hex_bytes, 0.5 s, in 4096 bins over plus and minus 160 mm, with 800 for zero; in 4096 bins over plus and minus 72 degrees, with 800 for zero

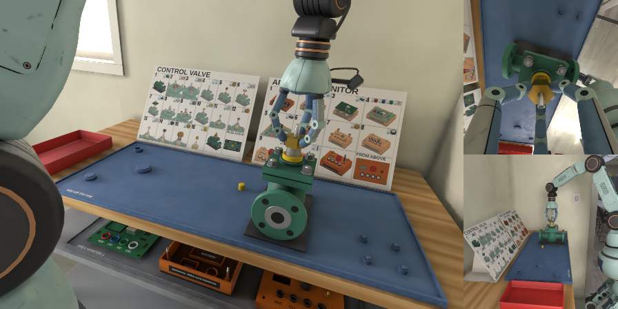R 144 173 498, -1 100 0, -58 -1 -82, 33, tips 0 -24 146, 21 13 146, -21 12 147. Base. Camera 1238, 3 41 91, 100 -6 0

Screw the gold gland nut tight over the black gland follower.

801800806805800813A5080075F8188AD85A821755866823800800800
